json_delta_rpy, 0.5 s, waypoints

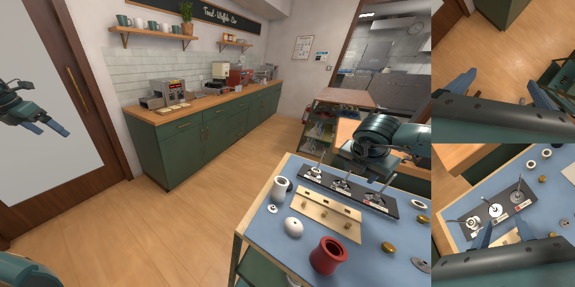R 553 -354 996, 36 -41 -84, -76 -65 -1, 49. L 444 695 1084, 39 0 -92, 3 -100 1, 110. Base. Camera 117 19 1311, 84 18 -51, 21 -98 0

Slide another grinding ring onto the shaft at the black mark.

{"right": {"position": {"x": -55.8, "y": -110.8, "z": -8.1}, "rotation": {"roll": -3.7, "pitch": -2.4, "yaw": -5.0}}, "left": {"position": {"x": -0.1, "y": 0.0, "z": -0.3}}, "base": {"forward": -0.1, "left": 0.0, "turn_left": 0.0}}
